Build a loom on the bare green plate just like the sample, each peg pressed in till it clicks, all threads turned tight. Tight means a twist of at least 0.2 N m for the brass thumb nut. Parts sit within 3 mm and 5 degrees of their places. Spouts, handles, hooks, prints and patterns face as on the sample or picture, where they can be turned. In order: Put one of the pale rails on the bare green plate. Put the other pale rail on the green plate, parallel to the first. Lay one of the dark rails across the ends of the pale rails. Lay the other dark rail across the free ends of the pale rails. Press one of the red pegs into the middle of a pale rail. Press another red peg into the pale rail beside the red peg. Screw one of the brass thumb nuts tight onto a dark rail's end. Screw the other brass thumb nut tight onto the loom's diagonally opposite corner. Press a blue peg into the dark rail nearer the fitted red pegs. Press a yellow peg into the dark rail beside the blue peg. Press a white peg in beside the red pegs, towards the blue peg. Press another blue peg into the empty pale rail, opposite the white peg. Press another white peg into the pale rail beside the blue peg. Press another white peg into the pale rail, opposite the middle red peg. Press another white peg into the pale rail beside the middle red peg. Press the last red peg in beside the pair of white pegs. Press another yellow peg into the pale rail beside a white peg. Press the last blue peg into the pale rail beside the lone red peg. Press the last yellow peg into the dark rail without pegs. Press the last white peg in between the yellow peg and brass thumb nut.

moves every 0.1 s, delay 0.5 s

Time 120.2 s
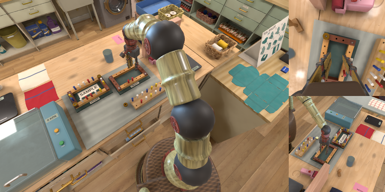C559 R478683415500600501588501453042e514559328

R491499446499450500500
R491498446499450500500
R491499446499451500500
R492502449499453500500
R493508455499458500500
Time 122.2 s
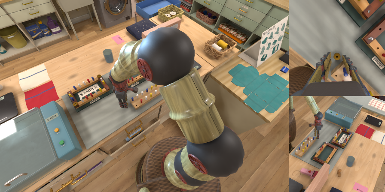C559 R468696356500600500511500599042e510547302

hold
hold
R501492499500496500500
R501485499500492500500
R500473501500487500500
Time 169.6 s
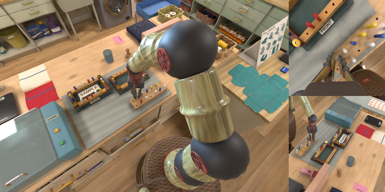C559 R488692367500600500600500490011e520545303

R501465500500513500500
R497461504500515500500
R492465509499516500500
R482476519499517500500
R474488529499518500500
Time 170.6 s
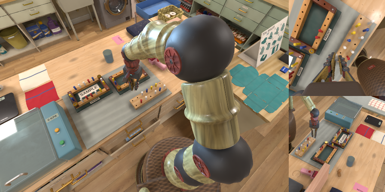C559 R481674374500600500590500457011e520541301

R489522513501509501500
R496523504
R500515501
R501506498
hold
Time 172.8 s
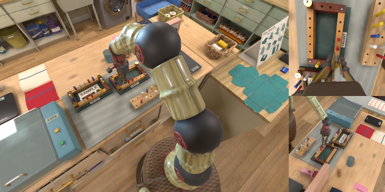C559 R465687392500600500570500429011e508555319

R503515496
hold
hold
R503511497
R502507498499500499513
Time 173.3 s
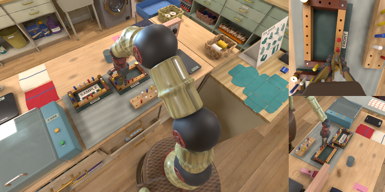C559 R464692393500600501570501429010e506557321

R502504499
R502502499500500500500
hold
hold
hold
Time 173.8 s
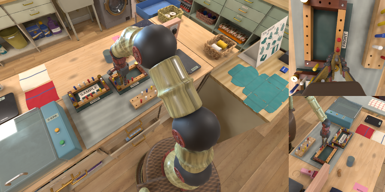C559 R464692393500600500570500429010e506558322

hold
hold
hold
R500498500
hold
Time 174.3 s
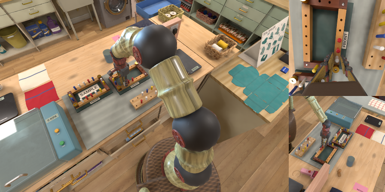C559 R465693392500600500570500429024e507558320

hold
hold
R501497499
hold
hold
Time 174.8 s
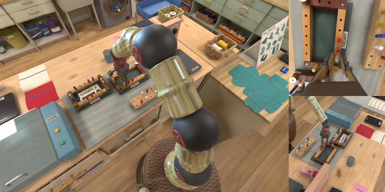C559 R465693392500600500570500429024e507557320

hold
R501492499
R501484499500501500500
R503471499500502500500
R507465496500502500503
R520469493500502500500
R534481488500502500500
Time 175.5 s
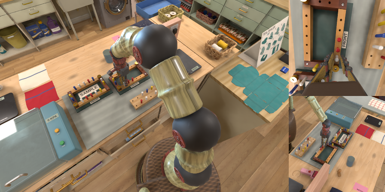C559 R465692392500600500570500429024e507557320

R547492484500503500500
R553497481500503500503
R556498479499503500500
R555499480499503499500
R549505482500503499500
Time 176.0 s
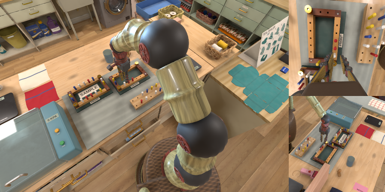C559 R471679390500600501568500427024e514549313

R540511485500503499500
R525515491
R512514496
R503509499
hold
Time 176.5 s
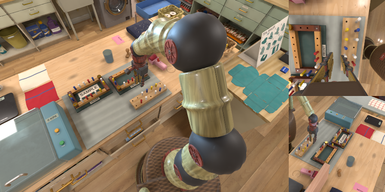C559 R497679381499600501564501423027e525542304

hold
hold
R502498499
hold
hold
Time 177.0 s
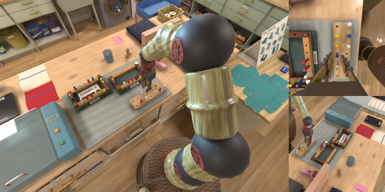C559 R503685378500600500563500422027e527543305

R502499500
hold
R502499499
hold
hold
hold
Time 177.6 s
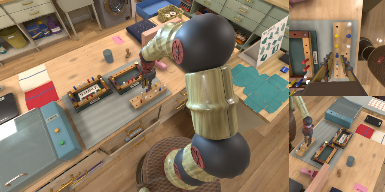C559 R503685378500600500563500422027e527543305

R501502499
R501506499
R501512499
R501514499500500500473
R501513499
R501509499
hold
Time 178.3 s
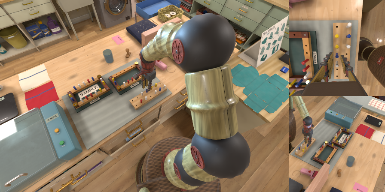C559 R504686378500600500563500422027e527544306

hold
hold
hold
hold
hold
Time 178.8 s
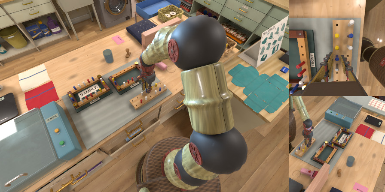C559 R504693378501600500563500422024e526546309

hold
R501492499
R501483499
R501469499
R500459500
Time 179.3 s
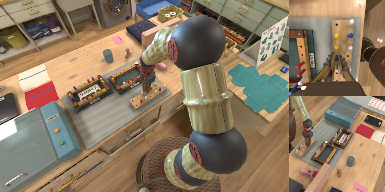C559 R504692378500600500563500422011e526546309

R492459506
R482468513
R467483522
R457493530
R452499532
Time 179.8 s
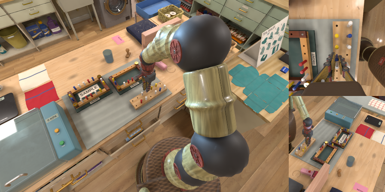C559 R504685378500600500563500422010e528542303

R452499532
R453498531
R453497531
R452498532
R452499533
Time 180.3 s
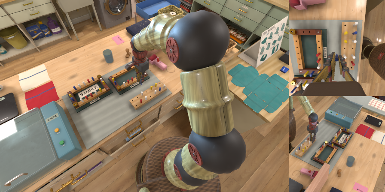C559 R489674388501600499563499422010e520545310

R453500532
R456502529
R467511522
R480521514
R492523506
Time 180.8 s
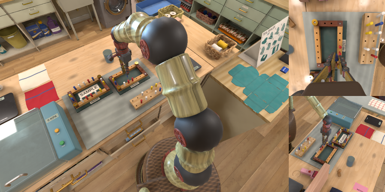C559 R464674405501600499563499422010e507557324

R499517501
R502508499
hold
hold
hold
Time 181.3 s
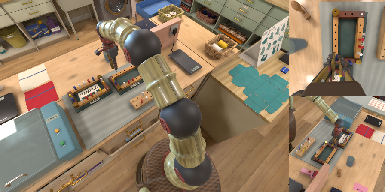C559 R447681416501600499563499422010e498570333

R502500499
R503501499
R503504499
R502506499
hold
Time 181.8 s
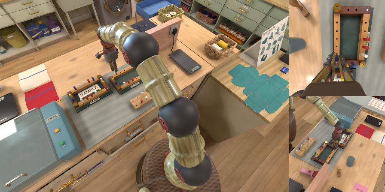C559 R447684416501600500563500422010e497571333

R501501499
hold
hold
hold
hold
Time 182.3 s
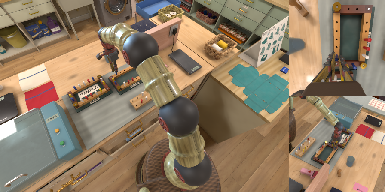C559 R447687416500600500563500422010e497572334

hold
R501498498
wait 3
R501504499
R501510499
R502515498
R502515498
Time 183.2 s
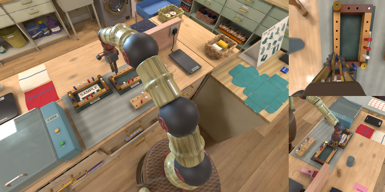C559 R447687416500600500563500422010e497572334

R503514497
R503515496
R503516495
hold
hold
R503512497
